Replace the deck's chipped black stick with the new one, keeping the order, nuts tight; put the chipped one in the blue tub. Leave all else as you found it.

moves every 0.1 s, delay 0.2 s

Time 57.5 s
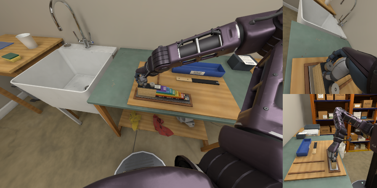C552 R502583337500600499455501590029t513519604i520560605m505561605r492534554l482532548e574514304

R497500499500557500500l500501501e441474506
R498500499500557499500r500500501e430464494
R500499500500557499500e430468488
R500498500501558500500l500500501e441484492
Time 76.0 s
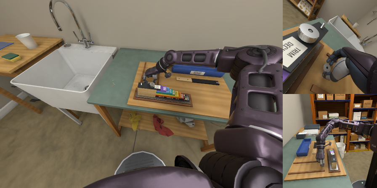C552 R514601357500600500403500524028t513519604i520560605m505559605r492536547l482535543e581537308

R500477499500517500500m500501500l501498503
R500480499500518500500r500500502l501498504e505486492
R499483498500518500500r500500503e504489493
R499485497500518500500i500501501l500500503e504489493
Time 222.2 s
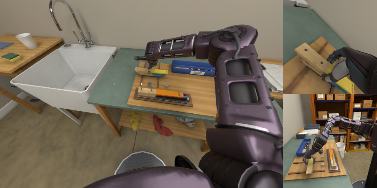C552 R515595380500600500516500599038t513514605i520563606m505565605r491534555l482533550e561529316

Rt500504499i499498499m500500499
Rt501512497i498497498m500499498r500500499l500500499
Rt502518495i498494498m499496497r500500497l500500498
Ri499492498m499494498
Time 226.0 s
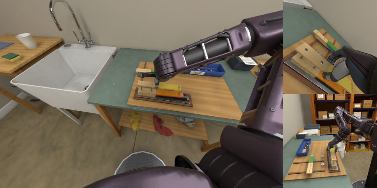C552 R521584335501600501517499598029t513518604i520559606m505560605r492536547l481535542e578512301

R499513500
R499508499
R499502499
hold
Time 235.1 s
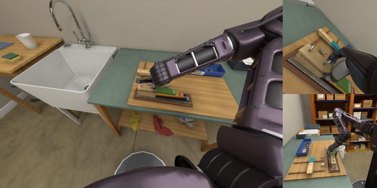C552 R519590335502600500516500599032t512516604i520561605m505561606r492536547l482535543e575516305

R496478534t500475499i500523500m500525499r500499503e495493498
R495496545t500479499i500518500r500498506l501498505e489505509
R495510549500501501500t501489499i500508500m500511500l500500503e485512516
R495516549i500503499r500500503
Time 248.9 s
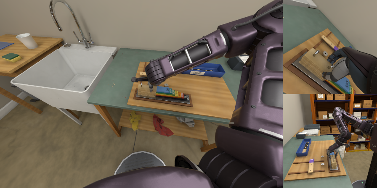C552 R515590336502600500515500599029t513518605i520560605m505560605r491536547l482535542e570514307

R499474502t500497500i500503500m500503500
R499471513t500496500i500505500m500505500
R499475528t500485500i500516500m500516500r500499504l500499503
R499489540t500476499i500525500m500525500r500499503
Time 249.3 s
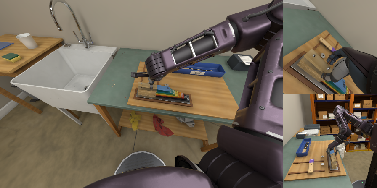C552 R515583337502600500515500599034t513515605i520562605m505562605r491536547l482535542e571510304

R499503546500499500500r500498506l501498505
R499515547501498500500r500500503l500499502
R499521545501498501500t500497499r500500503
R500523544501497501500r500500502l500500501e495534518
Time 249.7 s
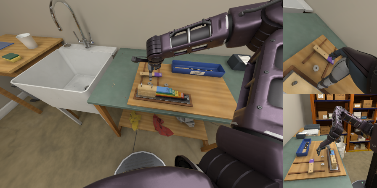C552 R515581357502600499514501599081t513491604i520586605m505587605r491534552l482533547e569514307

R500523542e495537517
R500523538501499501500r500500502e491530514
R499522530501499501500l501500501e488521511
R499521518r500500501l501500501
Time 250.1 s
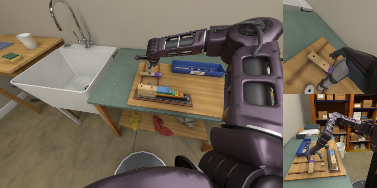C552 R515590373501600499511501599081t513491603i520586605m505587605r491534554l482533548e567524312

R499519506l500500501
R499511501l500500502
R500504499
hold
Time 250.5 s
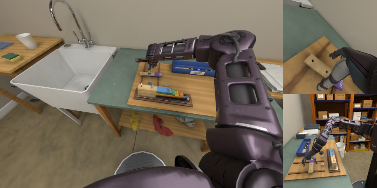C552 R515598380500600499510501599081t513491603i520586605m505587605r491534555l482533549e563531316

hold
R499503498t500508501i500496500m500494500
R499507497t500516501i500490500m500488500
R499508497t500515501m500488500
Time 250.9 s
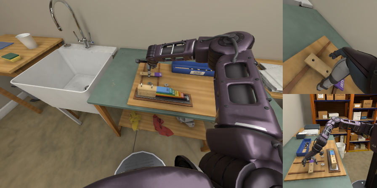C552 R515599380500600500510500599080t513493604i520585606m505586605r491534555l482533550e563532316

R499506498t500512500i500495498m500488500
R499503499t500513500i500493499m500488500
Rt500513500i500489500m500488500
Rt500512500i500487500m500488500
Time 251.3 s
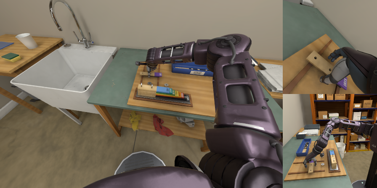C552 R515602380500600500511500599053t513508605i520575605m505572605r491534555l482533550e563534316

Rt500510500i500488500m500488500
Rt500504500i500488500m500493500
Rt500502499i500499500m500498499
Rt501511497i499499499m500497498r500500499l501500499
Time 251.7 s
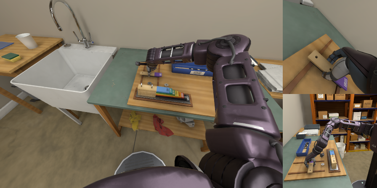C552 R515602380500600500510500599031t513518605i520562606m505561606r491534555l482533550e563534317

Rt502518495i499497498m500494497r500500497l501500498
Rt502518495i499494498m499492497
R499498499t501517496i499491499m499490497l501500498
R499490499i499491499r500500498l500500498
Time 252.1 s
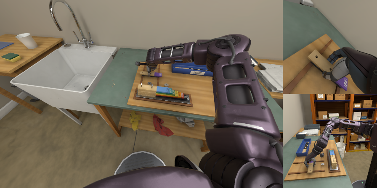C552 R515602380500600500511500599030t513520604i520562605m505561606r491534553l482533549e563534317

R499481497r500500498
R499473485r500500498l500500498
R498468471500501500500e513476489
R498467461500502500500m500491497r500500498l500501498e514473486
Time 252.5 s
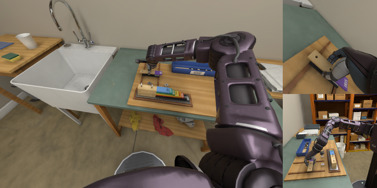C552 R515597379500600500511500599029t513519605i520561606m505561605r492534551l482533547e564532316

R497470456500503499500
R497473454500503499500
R497474453499503500500t500517495r500501498l500501498e509473484
R497480451499503500500e505471483
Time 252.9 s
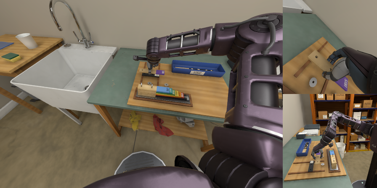C552 R514584363500600501514499599029t513519605i520561606m505561605r492534549l482534545e569522311

R496487450e501472484
R497495458e498476486
R498499469e498484491
R499501482t501517496r500501499
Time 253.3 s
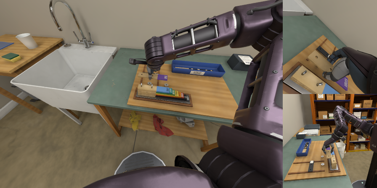C552 R513577343500600501516499599029t512519604i520561606m505561605r492535548l482535543e572511304

hold
hold
hold
R498502499500499501500
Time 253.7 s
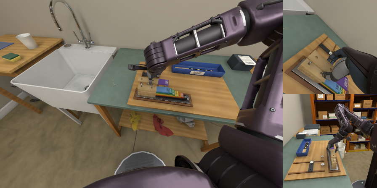C552 R513577337500600500517500599029t512519604i520561606m505561605r492536547l482535543e571507302

R498505498500498501500
R499506498500498501500
R499505499500498501500
R499504499
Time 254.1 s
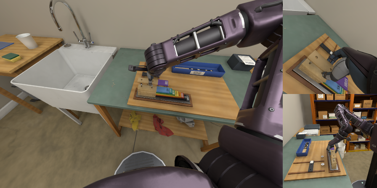C552 R513578336499600500515500599029t512519604i520561606m505561605r492536547l482535543e572508302

R499504499
R499505499
R499507499
R499507499
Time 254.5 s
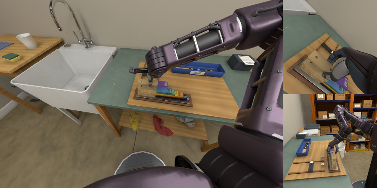C552 R513581336498600500513500599029t512519604i520561606m505561605r492536547l482535543e572509303

R499507499
hold
hold
hold
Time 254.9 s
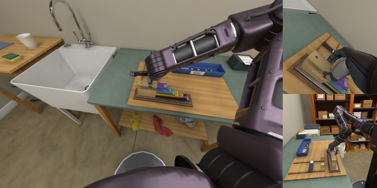C552 R513584336498600500513500599029t512519604i520561606m505561605r492536547l482535543e572511304

R499505499
R499510500
R500511500
R500509499
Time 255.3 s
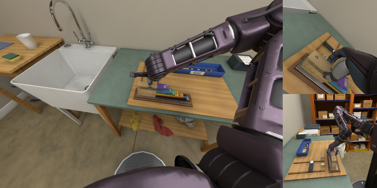C552 R513585336498600500513500599029t512519604i520561606m505561605r492536547l482535543e571512305

R499505499
hold
hold
hold
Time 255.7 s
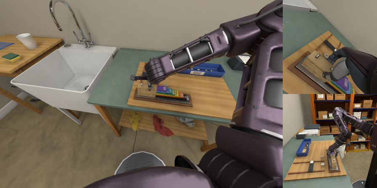C552 R513588336498600500514500599029t512519604i520561606m505561605r492536547l482535543e571514306

Rt501509498i500496499m500496499
R499497499t499500500i500499500m500499500
R499486499t500498500i500502500m500502500e502490493
R500475503t500496500i500504500m500504500e504485489
R500475517t501490500i500511500m500511500r500500501l500500501e504490492
R501482532t501476499i500521500m500521500r500499505l501498502e502498498
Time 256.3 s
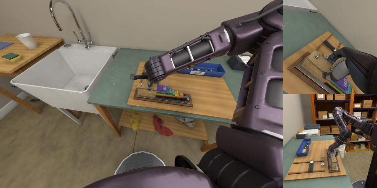C552 R513586336498600500513500599032t512517605i520562606m505562606r492536547l482535543e571512305

R502496542t501476499i500520500m500522500r500499504l500498504e497506505
R502509546t500484498i500512499m500515499l500499503
R501518546501501499500t500495499i500506499r500498503l500500502e491523517
R501522543501502499500r500498503l500501503e490528519
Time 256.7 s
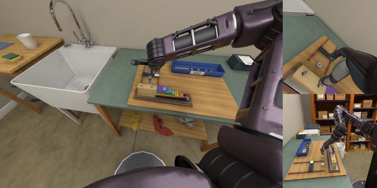C552 R513579348498600500513501599073t513496605i520582606m505581606r492535550l482533545e571511304

R502524542e489529518
R502525542501501499500r500500502l500500501e489532517
R501524536r500501502l501499502e488530515
R501522529e488523511
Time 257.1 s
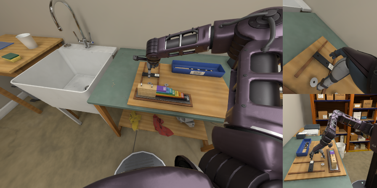C552 R515587367499600499515501599081t513492604i520588605m505587605r492533554l482534548e567521311

R500520517
R499519506
R499512500
hold
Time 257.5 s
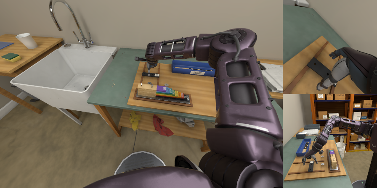C552 R515597380500600499516501599081t513492604i520588605m505588605r492534555l482533550e562531316

hold
hold
R499504498t500515501i500487501m500488500
R499508497
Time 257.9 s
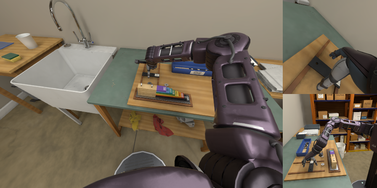C552 R515600381500600500516500599081t513492604i520588605m505588605r492534556l482533550e562533317

R499508498500501500500i500489500m500488500
R499505499t500510499i500491499m500488500
Rt500512499i500490499m500488500
Rt500513500i500489500m500488500
